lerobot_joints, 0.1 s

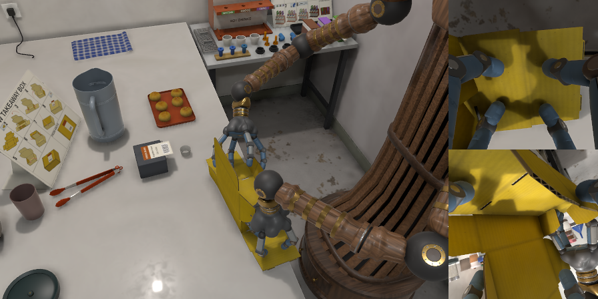R joints 74 50 -104 106 86 -50 -71, 626 -117 834, 23 76 -61, -18 65 74, 158, tips 0 -87 179, 91 2 179, 0 90 179, -92 2 179. L joints 48 57 -96 100 61 -94 9, 605 183 775, -11 1 -99, -70 70 9, 70, tips 0 45 179, 45 0 179, 4 -45 179, -46 -1 179. Torso joints 347. Base. Camera 920 797 1836, -18 -70 -69, -97 25 0
{"right_j1.pos": 74.3, "right_j2.pos": 50.2, "right_j3.pos": -103.6, "right_j4.pos": 106.4, "right_j5.pos": 85.8, "right_j6.pos": -50.2, "right_j7.pos": -71.5, "right_grip.pos": 81, "right_thumb_x.pos": 0.0, "right_thumb_y.pos": -87.4, "right_thumb_z.pos": 179.1, "right_index_x.pos": 90.5, "right_index_y.pos": 1.9, "right_index_z.pos": 178.9, "right_middle_x.pos": 0.0, "right_middle_y.pos": 90.4, "right_middle_z.pos": 179.0, "right_ring_x.pos": -91.8, "right_ring_y.pos": 2.0, "right_ring_z.pos": 179.0, "left_j1.pos": 48.0, "left_j2.pos": 57.2, "left_j3.pos": -96.2, "left_j4.pos": 99.7, "left_j5.pos": 61.1, "left_j6.pos": -94.5, "left_j7.pos": 8.9, "left_grip.pos": 36, "left_thumb_x.pos": 0.0, "left_thumb_y.pos": 44.9, "left_thumb_z.pos": 179.2, "left_index_x.pos": 45.1, "left_index_y.pos": 0.0, "left_index_z.pos": 178.8, "left_middle_x.pos": 4.2, "left_middle_y.pos": -45.1, "left_middle_z.pos": 178.8, "left_ring_x.pos": -45.8, "left_ring_y.pos": -1.3, "left_ring_z.pos": 179.0, "t1.pos": 346.9, "forward.pos": 0.0, "left.pos": 0.0, "turn_left.pos": 0.0}

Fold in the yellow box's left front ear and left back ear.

{"right_j1.pos": 77.3, "right_j2.pos": 49.6, "right_j3.pos": -106.3, "right_j4.pos": 109.6, "right_j5.pos": 82.4, "right_j6.pos": -49.1, "right_j7.pos": -66.8, "right_grip.pos": 86, "right_thumb_x.pos": 0.0, "right_thumb_y.pos": -96.8, "right_thumb_z.pos": 178.1, "right_index_x.pos": 89.6, "right_index_y.pos": 0.8, "right_index_z.pos": 179.0, "right_middle_x.pos": 0.0, "right_middle_y.pos": 90.8, "right_middle_z.pos": 179.0, "right_ring_x.pos": -86.3, "right_ring_y.pos": 2.3, "right_ring_z.pos": 180.2, "left_j1.pos": 46.9, "left_j2.pos": 57.1, "left_j3.pos": -96.5, "left_j4.pos": 97.9, "left_j5.pos": 61.5, "left_j6.pos": -94.9, "left_j7.pos": 8.6, "left_grip.pos": 49, "left_thumb_x.pos": 0.0, "left_thumb_y.pos": 44.9, "left_thumb_z.pos": 179.3, "left_index_x.pos": 45.5, "left_index_y.pos": 0.0, "left_index_z.pos": 178.9, "left_middle_x.pos": -0.8, "left_middle_y.pos": -70.1, "left_middle_z.pos": 184.8, "left_ring_x.pos": -45.5, "left_ring_y.pos": -1.9, "left_ring_z.pos": 179.2, "t1.pos": 345.3, "forward.pos": -0.1, "left.pos": -0.2, "turn_left.pos": 0.0}
